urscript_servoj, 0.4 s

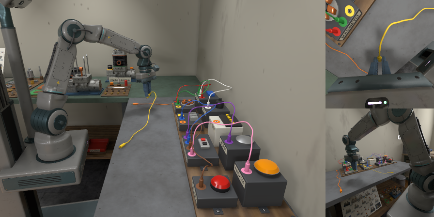R joints -56 22 -34 95 7 65 72, 506 227 109, 7 -8 -99, -77 -63 0, 10. Torso joints 345. Camera 366 -942 495, 17 91 -37, 98 -19 0
servoj([-0.9741, 0.3827, -0.5952, 1.6633, 0.1225, 1.1260, 1.2516])
rq_move(232)
set_torso([0.345])

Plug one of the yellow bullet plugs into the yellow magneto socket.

servoj([-1.0755, 0.3606, -0.6551, 1.7428, -0.2411, 0.8666, 1.1578])
rq_move(255)
